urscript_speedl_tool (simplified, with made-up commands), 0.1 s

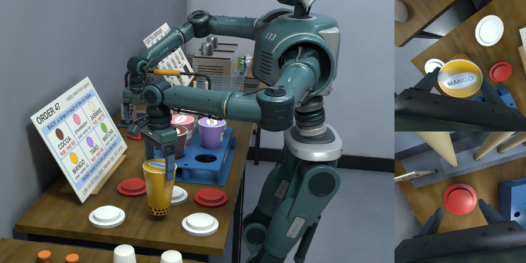R -202 709 1836, 0 100 1, 98 0 -19, 83. L -90 622 1262, 1 100 -1, -57 1 82, 89. Base. Camera 769, 1 38 93, 100 -1 0

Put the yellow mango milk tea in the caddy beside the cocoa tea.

right: speedl(in_tool([0.000, 0.000, 0.000, 0.00, 0.00, 0.00]), a=5)
right: rq_move(63)
left: speedl(in_tool([-0.190, 0.099, -0.043, 0.00, 0.00, 0.00]), a=5)
left: rq_move(55)
set_base([0.000, 0.000, 0.00])
